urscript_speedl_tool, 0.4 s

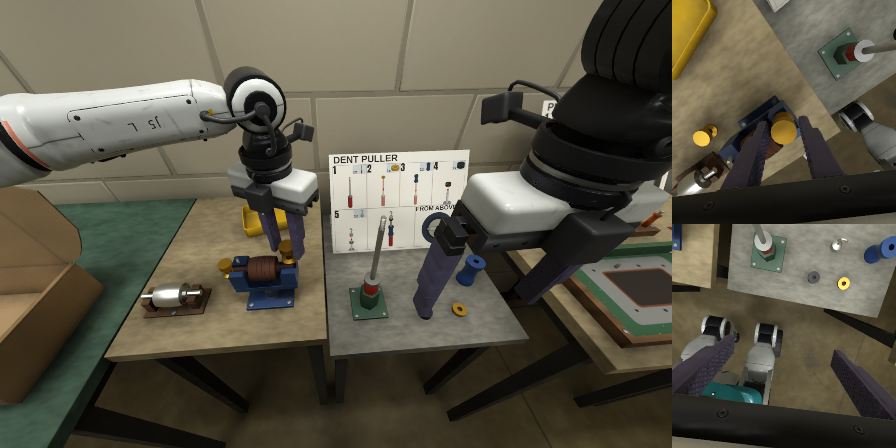R 174 262 149, 0 100 0, 99 0 12, 128. L -94 339 297, 0 100 0, 92 -1 -39, 40. Base. Camera 475, 0 68 73, 100 0 0

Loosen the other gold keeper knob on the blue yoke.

speedl(in_tool([0.000, 0.000, 0.000, 0.00, 0.00, 0.00]), a=5) # right
rq_move(0) # right
speedl(in_tool([0.000, 0.000, 0.000, 0.00, 0.00, 0.86]), a=5) # left
rq_move(219) # left
set_base([0.000, 0.000, 0.000])
